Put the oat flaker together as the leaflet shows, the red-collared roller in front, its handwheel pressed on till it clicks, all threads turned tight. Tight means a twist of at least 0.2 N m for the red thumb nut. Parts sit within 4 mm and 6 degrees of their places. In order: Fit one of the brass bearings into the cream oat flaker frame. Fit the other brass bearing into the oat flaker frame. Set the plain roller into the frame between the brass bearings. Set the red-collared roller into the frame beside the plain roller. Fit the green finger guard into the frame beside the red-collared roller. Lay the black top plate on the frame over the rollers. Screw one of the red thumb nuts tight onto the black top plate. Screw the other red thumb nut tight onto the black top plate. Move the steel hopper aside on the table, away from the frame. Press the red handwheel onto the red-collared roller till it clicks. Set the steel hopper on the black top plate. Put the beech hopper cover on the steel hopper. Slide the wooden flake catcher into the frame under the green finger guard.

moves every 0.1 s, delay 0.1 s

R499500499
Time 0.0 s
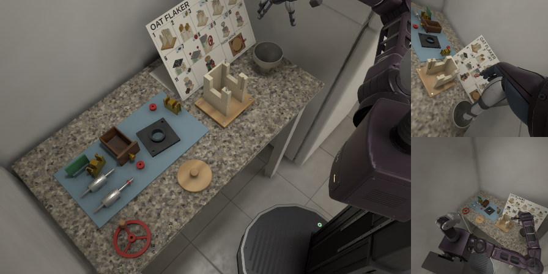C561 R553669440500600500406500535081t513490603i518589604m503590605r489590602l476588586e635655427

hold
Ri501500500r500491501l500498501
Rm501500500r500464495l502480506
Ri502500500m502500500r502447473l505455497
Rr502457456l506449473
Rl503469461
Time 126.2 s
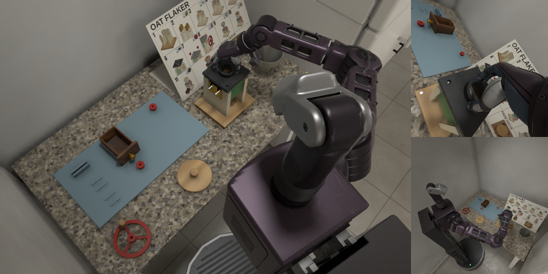C561 R517705423500600501404500529046t512507604i520566605m505567605r491536547l482535543e595661382

hold
hold
R500505498
R500510498
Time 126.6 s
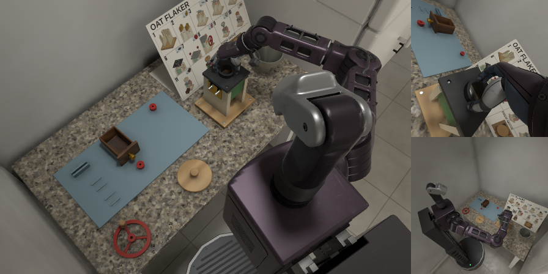C561 R517706423500600501404500529046t512507604i520566605m505567605r491536547l482535543e595661382

R500508498
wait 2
R500501499t502518498i499491499m500490497
Rt501506500i499497500m500496499
Rt500499500i500501500m500501500
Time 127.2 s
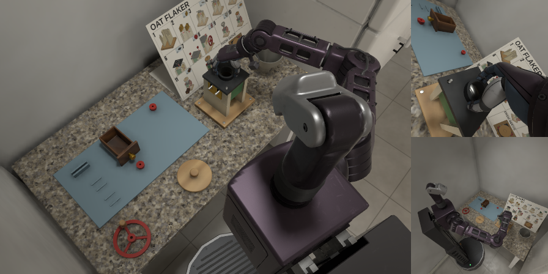C561 R517708423500600501404499529049t512506604i520567605m505568605r491536547l482535543e595662382

Rt500497500i500503500m500503500
Rt500495500i500505500m500505500
Rt500491500i500513500m500512500r500500503l500500502
R499500499t500495500i500514500m500513500r500499503l500499503
Ri500512499m500511500r500498506l501498505
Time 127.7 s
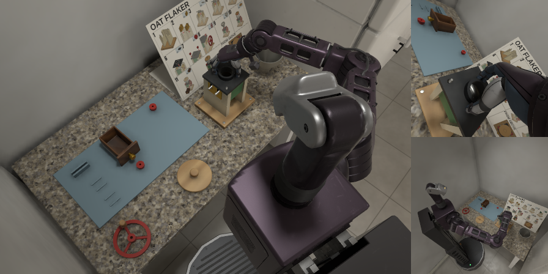C561 R517708423500600501404499529068t512498604i520579606m505578605r491535549l482534544e595662382

Rt501502500i500502500m500507500l500499503
Ri500497500r500500503
Rm500501500r500500502l500500501
Rm500499500l501499502
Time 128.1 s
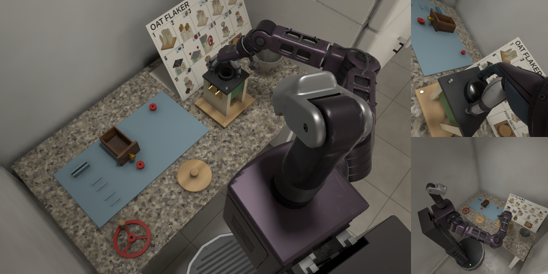C561 R517708423500600501404500529069t513500604i520579605m505584605r491534554l482533548e595662382

Ri500499500m500498500r500500502
Rm500497500l501500501
Rm500497500l500501501
R500492499m500496500
R500478498
R491469497500502500500t500504500i500498500
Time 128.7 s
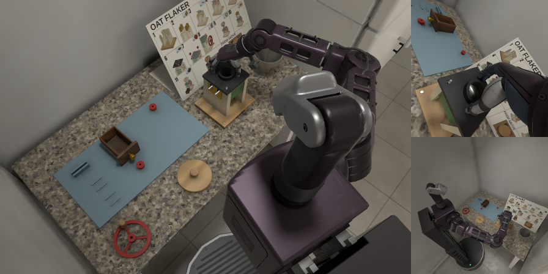C561 R517704423500600501404500529066t513500604i520579605m505579605r491534556l482533550e595661382

R476470495500505500500t500513500i500493500m500494500r500500498l501500499
R462481494500508500500t500505500i500495500r500499500l501500500e473495512
R453498494500510500500t500501500i500499500m500499500e465501512
R450513493500510500500t500506500i500496500m500496500r501500500
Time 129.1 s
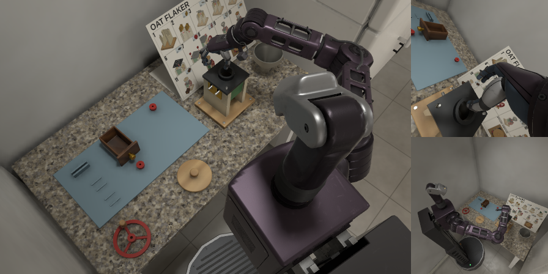C561 R503697421500600501408500538054t513507605i520574605m505574605r491533555l482533550e586659386

R451520493500510500500t500501500m500496500
R452523493500509500500t500503500i500495500m500495500
R453525493500509500500t500501500i500496500m500495500r499500500
R454528492500510500500t500503500i500498500m500499500r499500500
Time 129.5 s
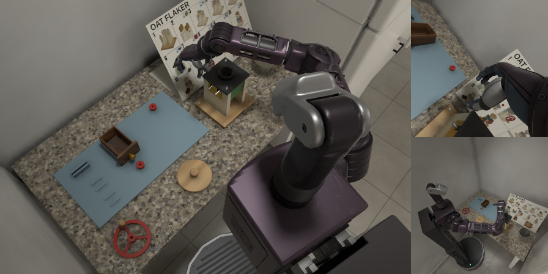C561 R484706419501600500413501550046t513511605i520568605m505570605r492534555l483533550e567665388

R455529493501510501500t500511499i500495500m500496500r500500499l500500499
R456530493501510501500t500503500i500498500m500498500r500500501l500499500
R457532493501509500500t500498500i500499500r500500501
R459534493500509500500i500501500l500500501
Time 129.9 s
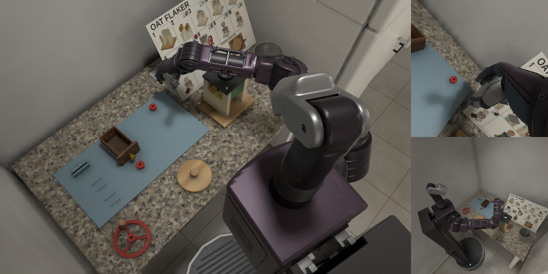C561 R465719417500600500421500562038t513515604i520565605m505567605r492534555l482532550e548672384

R461536494500510501500i500501500
R471533495501509500500
R484522497501505500500
R495511498
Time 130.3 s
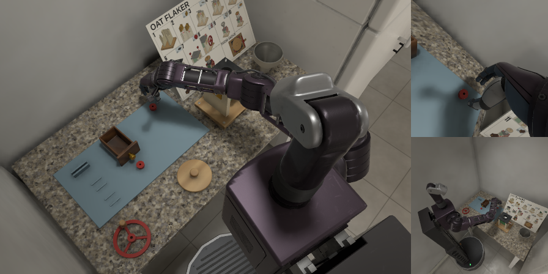C561 R453731416500600500429500570042t513512605i520566605m505567605r492534556l482533550e532676376

hold
hold
hold
hold
R500511499
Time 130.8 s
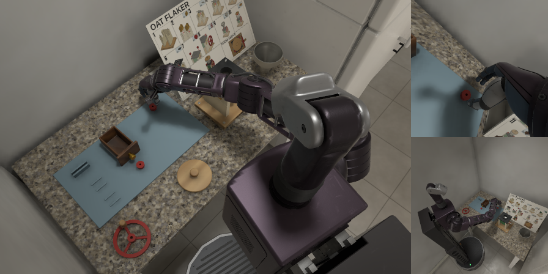C561 R453732416500600500429500570042t513512605i520566605m505567605r492534556l482533550e532676376

R500522499500501500500
R500527499
R499524499
R499517498
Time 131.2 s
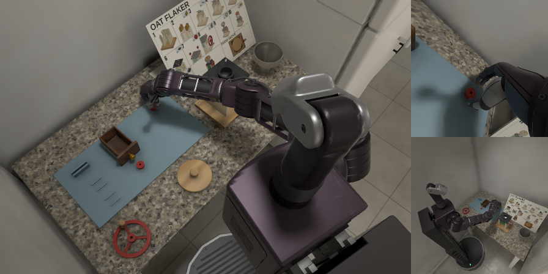C561 R453741416500600500429500571042t513512605i520566605m505567605r492534556l482533550e528679372

R500509499
R500504499
hold
hold
